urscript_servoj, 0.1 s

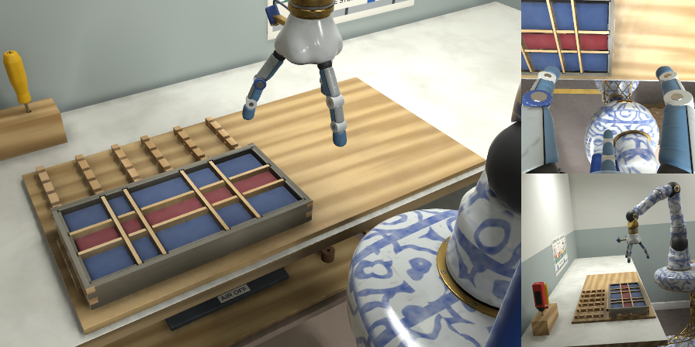R joints -90 -5 -68 123 -5 59 144, 363 108 1016, 0 0 -100, -48 -88 0, 142, tips 0 -82 147, 71 41 147, -71 41 147. Torso joints 507. Base. Camera -208 515 1427, 69 -40 -60, -50 -87 0
servoj([-1.5690, -0.0825, -1.1795, 2.1485, -0.0890, 1.0269, 2.5069])
rq_move(0)
set_thumb([0.000, -0.082, 0.147])
set_index([0.071, 0.041, 0.147])
set_middle([-0.071, 0.041, 0.147])
set_torso([0.507])
set_base([0.000, 0.000, 0.0000])

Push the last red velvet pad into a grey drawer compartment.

halt
